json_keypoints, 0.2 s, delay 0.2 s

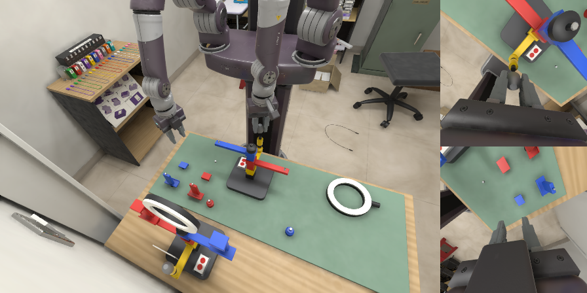R 434 -189 196, -1 0 -100, 93 -38 -1, 33. L 295 87 198, 5 0 -100, 49 -87 2, 26. Base. Camera 809 227 765, -53 -33 -78, -41 90 -11
{"right": {"points": [434.9, -188.5, 316.3, 409.3, -178.5, 196.5, 458.8, -198.6, 196.1]}, "left": {"points": [288.9, 87.1, 317.9, 306.1, 67.2, 198.6, 283.6, 107.5, 197.6]}, "base": [0.0, 0.0, 0.000]}

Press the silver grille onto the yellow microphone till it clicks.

{"right": {"points": [435.0, -188.5, 316.2, 409.3, -178.6, 196.4, 458.8, -198.7, 196.1]}, "left": {"points": [299.6, 96.4, 307.0, 310.0, 87.0, 187.4, 300.2, 104.5, 186.9]}, "base": [-0.1, 0.1, 0.000]}
